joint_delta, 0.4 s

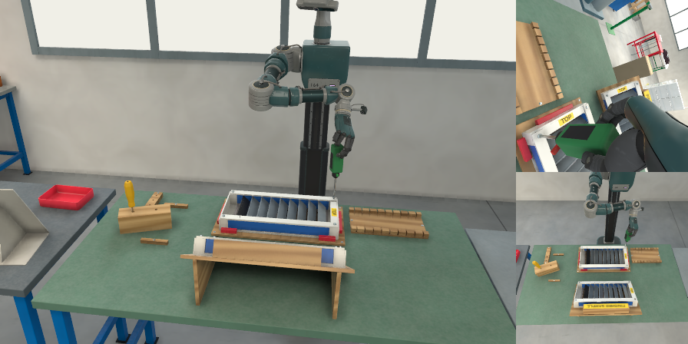R joints 78 13 -92 115 38 -101 65, 451 81 266, 13 -36 -92, 90 43 -5, 35, tips 23 22 124, 23 73 125, 7 71 124, -10 42 56, -21 38 54. Torso joints 879. Base. Camera 2033 -22 926, -89 -11 -43, -13 99 0

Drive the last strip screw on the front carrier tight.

R493498492496490505503485t501538485i498479494m499485494r500499500l500500500 B500500500
